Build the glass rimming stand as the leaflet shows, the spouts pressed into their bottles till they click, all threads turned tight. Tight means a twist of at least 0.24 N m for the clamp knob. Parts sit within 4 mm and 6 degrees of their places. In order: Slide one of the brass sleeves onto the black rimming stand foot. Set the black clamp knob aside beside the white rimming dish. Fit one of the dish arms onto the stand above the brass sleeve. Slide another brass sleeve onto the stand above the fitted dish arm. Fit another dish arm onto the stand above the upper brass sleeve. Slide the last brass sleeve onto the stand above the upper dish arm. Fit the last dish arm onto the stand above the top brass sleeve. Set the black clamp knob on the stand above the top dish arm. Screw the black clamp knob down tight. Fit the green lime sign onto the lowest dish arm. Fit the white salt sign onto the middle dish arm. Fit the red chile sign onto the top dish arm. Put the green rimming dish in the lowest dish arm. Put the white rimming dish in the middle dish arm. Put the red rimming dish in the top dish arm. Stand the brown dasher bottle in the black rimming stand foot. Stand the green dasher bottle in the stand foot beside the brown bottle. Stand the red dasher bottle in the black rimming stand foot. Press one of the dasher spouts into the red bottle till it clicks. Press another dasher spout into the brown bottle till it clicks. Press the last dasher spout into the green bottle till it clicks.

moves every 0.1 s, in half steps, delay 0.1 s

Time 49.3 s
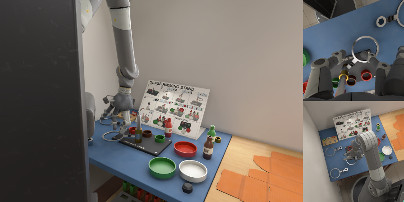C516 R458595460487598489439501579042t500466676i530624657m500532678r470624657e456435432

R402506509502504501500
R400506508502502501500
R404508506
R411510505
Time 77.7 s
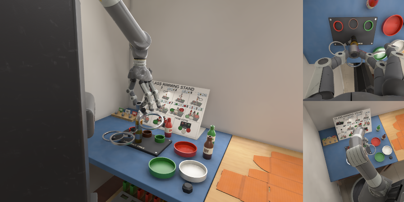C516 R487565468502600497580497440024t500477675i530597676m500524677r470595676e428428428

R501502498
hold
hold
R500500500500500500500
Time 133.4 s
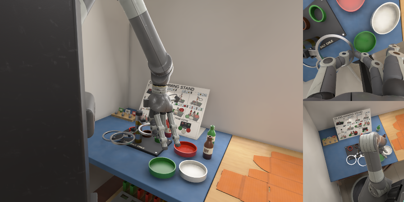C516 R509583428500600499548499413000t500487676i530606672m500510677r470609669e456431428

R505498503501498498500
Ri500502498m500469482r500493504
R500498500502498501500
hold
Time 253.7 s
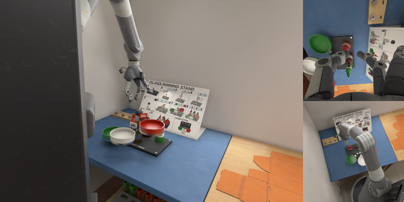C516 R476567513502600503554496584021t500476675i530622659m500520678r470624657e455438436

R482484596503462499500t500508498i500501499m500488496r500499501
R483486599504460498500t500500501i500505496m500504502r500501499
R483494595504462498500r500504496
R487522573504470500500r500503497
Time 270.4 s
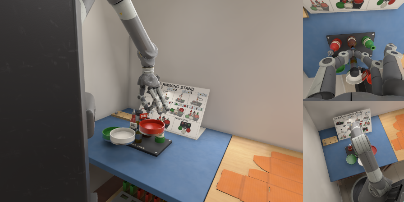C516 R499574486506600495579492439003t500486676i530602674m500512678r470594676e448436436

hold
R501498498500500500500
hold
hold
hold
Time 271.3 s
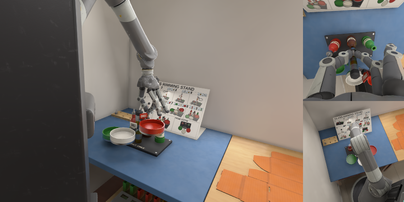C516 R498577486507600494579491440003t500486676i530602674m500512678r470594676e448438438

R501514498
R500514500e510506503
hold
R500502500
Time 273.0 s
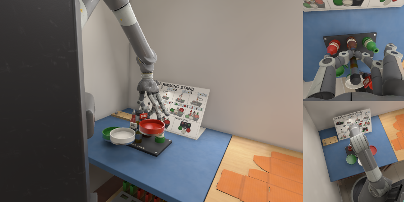C516 R498581486507600494579491440003t500486675i530602674m500512677r470594676e449439439

R498482499
hold
hold
hold
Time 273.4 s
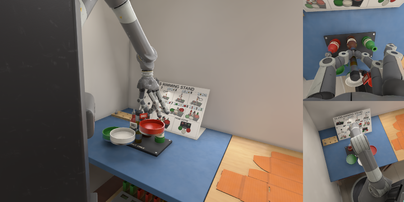C516 R498578486507600494579491440003t500486675i530602674m500512677r470594676e449438438

hold
hold
hold
R500504500
R500510500
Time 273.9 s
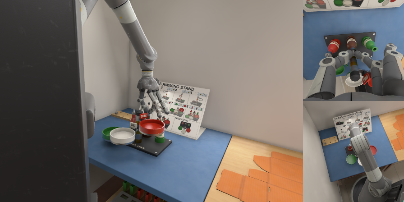C516 R498578486507600494579491440003t500486675i530602674m500512677r470594676e449438438

R500514500
R500512500t500505498i500505497m500491497
Rt500502499i500502499m500497499
R500500500t500499500i500501500m500501500
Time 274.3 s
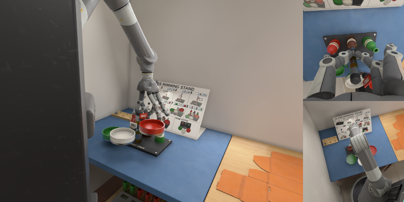C516 R498581486507600494579491440003t500486675i530602674m500512677r470594676e449439439

Rt500498500i500499500m500502500
Rt500497500m500503500
Rt500495500m500504500
Rt500495500i500505497r500506497
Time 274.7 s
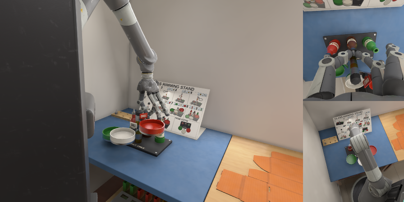C516 R498581486507600494579491440008t500484676i530601674m500515678r470594676e449439439

Ri500512492r500515492
Ri500516489m500502500r500520489
R500486500i500515489r500519488
R499464502500502500500i500512491r500515489
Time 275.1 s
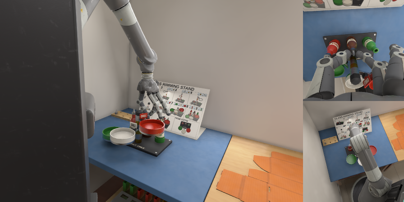C516 R498581486507600494579491440015t500480676i530614666m500518678r470611668e449439439

R490444513499508502500i500508494r500510492
R477430531496516502500r500507495
R464448553494526506500
R450488573493536508500i500502498
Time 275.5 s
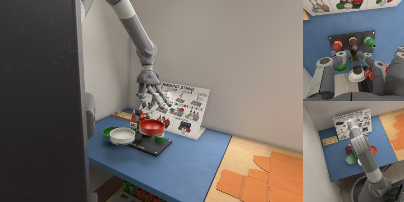C516 R495568490505600492573491433016t500479676i530623659m500519678r470624658e444436437

R445518581492542509500
R444530583492542509500e494560557
R443530580497542510500
R443530580498542511500i500503497
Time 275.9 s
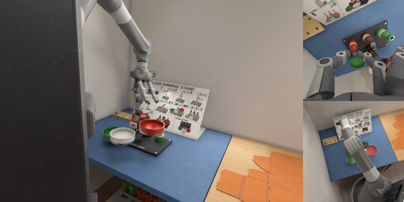C516 R482571508495599486549491413016t500479676i530623659m500519678r470624657e441449449

R444532579498542511500
R443532580498542511500
R443530580500542512500
R444530579503542511500
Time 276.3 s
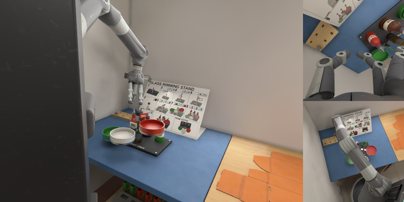C516 R469578526483598487519491402016t500479676i530622659m500519678r470624657e440464459

R446532580503542511500
R444532579505544512500
R444532579506544510500
R444530579506544510500
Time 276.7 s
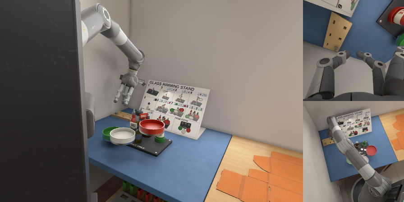C516 R456585543473596495486491401016t500479676i530622659m500519678r470624657e439478465

R447530573507540509500
R454532566507536509500
R468532546508526507500
R486532524505512503500
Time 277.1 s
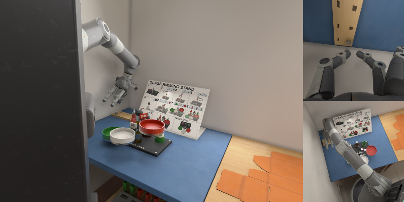C516 R444592558467594506459491409016t500479676i530622659m500519678r470624657e438489468

R497524510504504500500
hold
hold
hold
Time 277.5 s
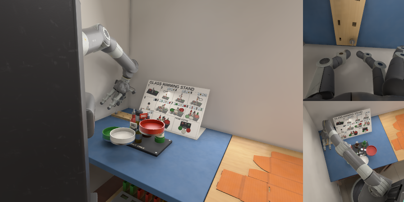C516 R443596560466594509456493410016t500479676i530622659m500519678r470624657e438491468

hold
hold
hold
R500514500
R500530500
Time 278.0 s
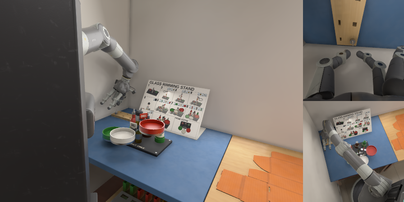C516 R443596560466594509456493410016t500479676i530622659m500519678r470624657e438492468

R500540500
R500540500
R501536498
R500526500t500504500i500502498m500497500
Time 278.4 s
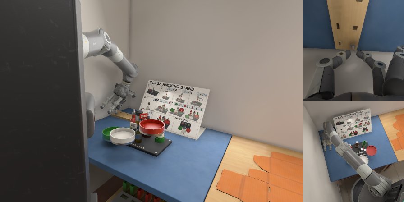C516 R443605560466594509456493410016t500479676i530622659m500519678r470624657e439498469

R500514500m500496500
R500504500t500504500m500496500
Rt500504500i500503497m500496500
Rt500504500m500496500
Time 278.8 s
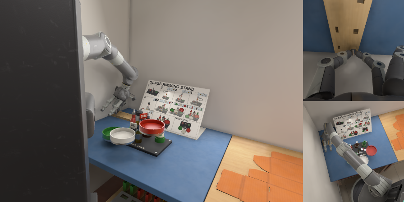C516 R443607560466594509456493410009t500483676i530621660m500515678r470624657e439500469

Rt500504500m500496500
Rt500499500m500499500
Rt500502499i500503497m500496498r500499501
R500496500t500505498i500499500m500491496r500496504
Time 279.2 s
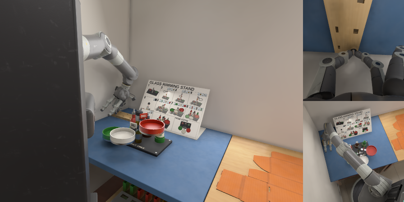C516 R443607560466594509456493410006t500485676i530621661m500513678r470624657e439500469

R500488500t500508497i500495504m500489495r500493506
R500478500i500494505r500491508
R500470500i500495504r500491507
R500460500i500496503r500493505
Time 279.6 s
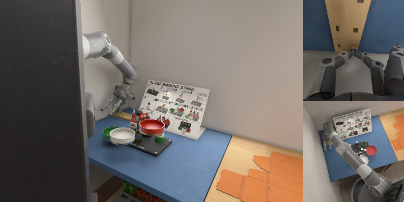C516 R443604560466594510456493410003t500486675i530613667m500512677r470616665e438496469

R501448498m500489496r500494504
R507424492500498500500i500497502r500495503
R515408483500494500500r500495503
R531412463500488500500r500495503
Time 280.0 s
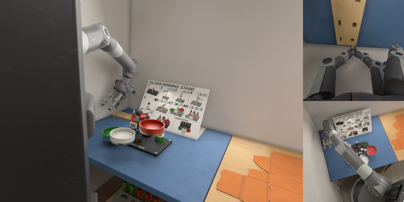C516 R444590559466594510457494410003t500486675i530609670m500512678r470608670e437484466

R547430444497480501500i500499500r500494503
R561454429497476501500
R567476421497472501500i500497501r500496502e537448473
R567484419497470501500i500494503r500495502
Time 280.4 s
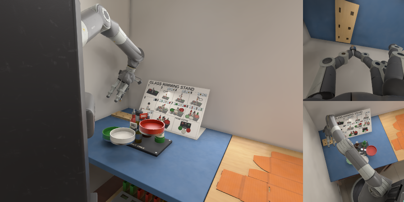C516 R455577546465594505471494404003t500486675i530607670m500512678r470601673e443469461

R567484419497472501500i500493504
R568486417497472501500i500493504r500496502
R568486417497472501500i500494503r500497501
R569486418498472499500
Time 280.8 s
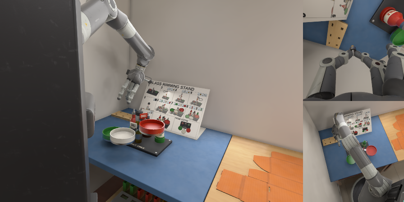C516 R470573528465594497493494400003t500486675i530599675m500512678r470597676e450460455

R569486418498470499500
R568486417497470501500i500498501
R569486418497472501500
R569486418498472499500
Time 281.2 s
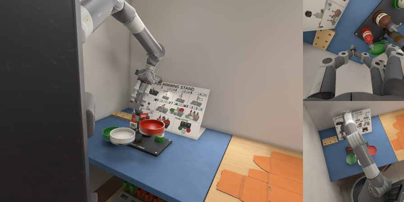C516 R485570510467594489515494401003t500486675i530596676m500512678r470594676e457454450

R567486419498472499500
R567484419497472501500
R568486417497472501500e536482470
R569486418498472499500
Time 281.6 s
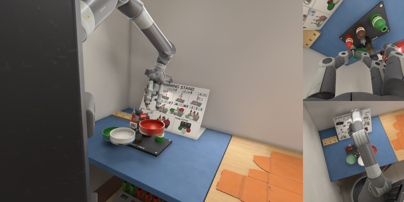C516 R501566492470594482536494407003t500486675i530595677m500512678r470595676e464449443

R566492420498472499500
R554516432498476499500
R542542448497482501500
R525548470497490501500
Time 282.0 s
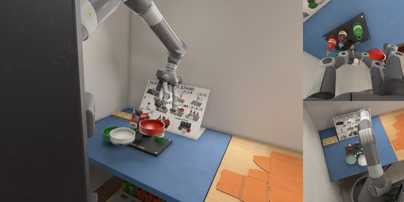C516 R514568476474594477553494415003t500486675i530595677m500512678r470595676e470449440

R509538489500496500500
R499520497
hold
hold
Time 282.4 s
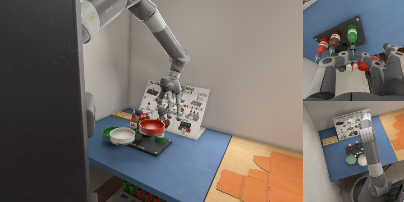C516 R516575473474593475556494417003t500486675i530595677m500512678r470595676e472451441

hold
hold
R500500500
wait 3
R497508501498500496500
R497516501495500492500
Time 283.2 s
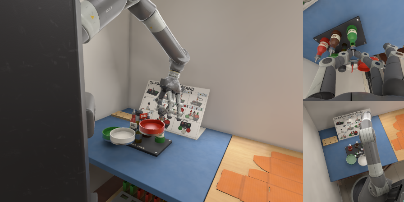C516 R517575473475594475556493417003t500486675i530595677m500512678r470595676e471451442

R496516502494500494500
R499516502
R501516498
R500514500
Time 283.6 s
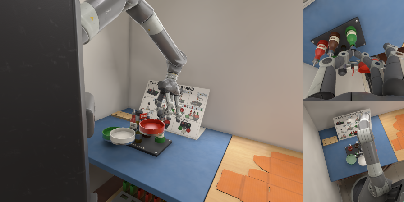C516 R516579473478594472555489418003t500486675i530595677m500512678r470595676e470454444

R497508501
hold
hold
hold
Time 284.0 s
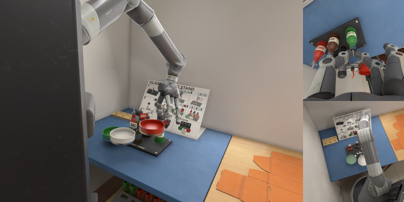C516 R516580473478594472555489418003t500486675i530595677m500512678r470595676e470454444

R500500500
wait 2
R500508500
R500516500
R500522500
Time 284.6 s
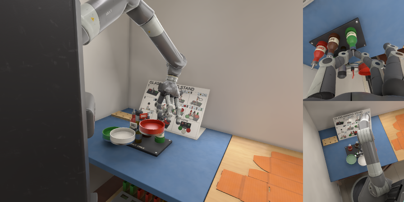C516 R516581473478594473555489418003t500486675i530595677m500512678r470595676e471455445

R500526500
R501524498
R501522498
R501510498
